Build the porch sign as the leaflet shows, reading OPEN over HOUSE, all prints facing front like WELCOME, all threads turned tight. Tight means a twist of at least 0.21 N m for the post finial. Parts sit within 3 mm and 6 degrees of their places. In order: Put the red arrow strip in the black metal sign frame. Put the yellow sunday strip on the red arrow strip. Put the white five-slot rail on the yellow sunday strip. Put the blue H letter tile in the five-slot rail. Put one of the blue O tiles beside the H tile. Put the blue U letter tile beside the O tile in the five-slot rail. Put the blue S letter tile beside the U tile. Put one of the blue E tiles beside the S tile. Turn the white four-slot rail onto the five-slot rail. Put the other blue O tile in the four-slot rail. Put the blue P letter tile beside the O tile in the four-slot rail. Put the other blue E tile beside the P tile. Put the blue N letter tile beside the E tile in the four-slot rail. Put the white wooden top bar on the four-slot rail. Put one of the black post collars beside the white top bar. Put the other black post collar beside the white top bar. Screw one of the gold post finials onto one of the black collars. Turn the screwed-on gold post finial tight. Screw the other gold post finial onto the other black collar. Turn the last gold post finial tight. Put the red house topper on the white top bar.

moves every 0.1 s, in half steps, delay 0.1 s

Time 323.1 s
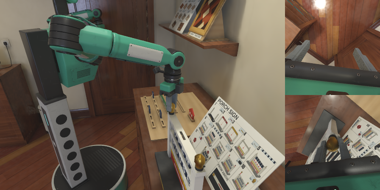C527 R521606425500600499565501576029e439522395 L401573672500600499433500574110e309533671

R500498500501502499494
R500498500501526499500
R500498500500556500500e506494503
R500498500500582500500
R500498500500600500500
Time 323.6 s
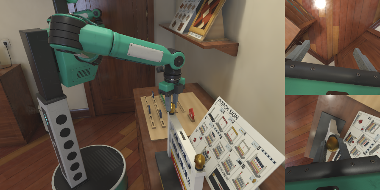C527 R522606425500600499582500557029e439521395 L401573672500600499433501574110e310532672

R500498500500608500500e504474510
R500498500500608500500
R500498500500608500500
R500498500500610500500e509472514
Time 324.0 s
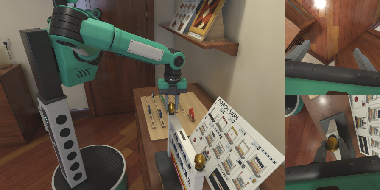C527 R522606425500600500599500484029e441516397 L401573672500600499433500574110e310532672

R500498500500610500500
R500498500500610500500
R500498500500608500500e512470517
R500498500500608500500
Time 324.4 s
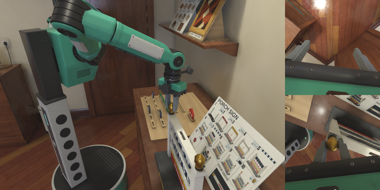C527 R522606425500600500557500418029e443509400 L401573672500600499433500574110e310532672

R500498500500610500500
R500498500500610500500e516466524
R500498500499608501500
R500498500499608501500
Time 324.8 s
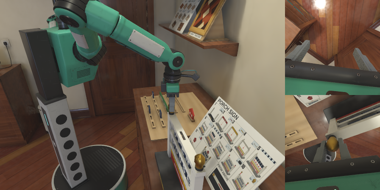C527 R522606425500600500482500402029e445503405 L401573672500600499433500574110e310532672

R500498500500608500500
R500498500499610499500e522462535
R500498500499610499500
R500498500500608500500
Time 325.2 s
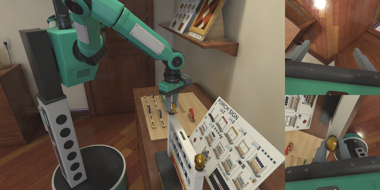C527 R522606425500600500417500444029e450495411 L401573672500600499433500574110e310532672

R499498501500608500500
R499498501500608500500e532462547
R499498501499608501500
R499498501500608500500
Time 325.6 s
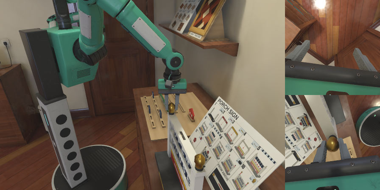C527 R522606425501600500402501519029e456486421 L401573672500600499433500574110e310532672

R500498500500608500500e538470553
R500498500500608500500
R500498500500598500500
R500498500500582500500
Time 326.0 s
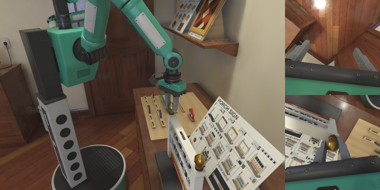C527 R522606425501600500444501583029e463480432 L401573672500600499433500574110e309532672

R500498500500552500500e519492526
R500498500500522500500
hold
hold
